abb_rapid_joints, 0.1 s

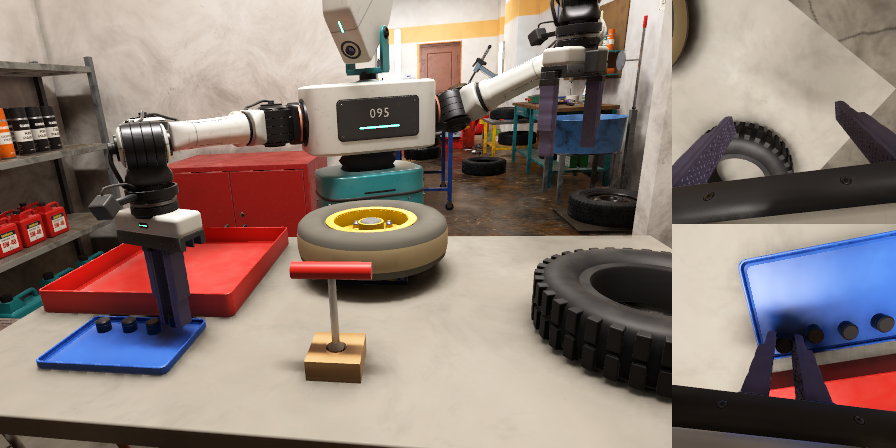R joints 90 62 -87 75 89 -93 -126, 508 -463 884, 0 0 -100, -66 -75 0, 20. L joints 122 44 -97 87 -68 105 -115, 470 249 1078, 0 0 -100, -34 94 0, 128. Torso joints 303. Base. Camera 1153 -347 1197, -93 21 -29, 24 97 -6
T_ROB_R: MoveAbsJ [90.3,62.4,-87.4,74.6,89.4,-92.9,-126.4], vmax, fine, tool0;
T_ROB_R: g_MoveTo 20.4;
T_ROB_L: MoveAbsJ [121.5,43.6,-97.3,87.4,-67.8,105.3,-114.5], vmax, fine, tool0;
T_ROB_L: g_MoveTo 128.0;
Set_torso [303.0];
Set_base [0.0,0.0,0.0];

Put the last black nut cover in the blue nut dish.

T_ROB_R: MoveAbsJ [88.9,62.4,-87.6,74.9,89.0,-91.3,-126.1], vmax, fine, tool0;
T_ROB_R: g_MoveTo 14.6;
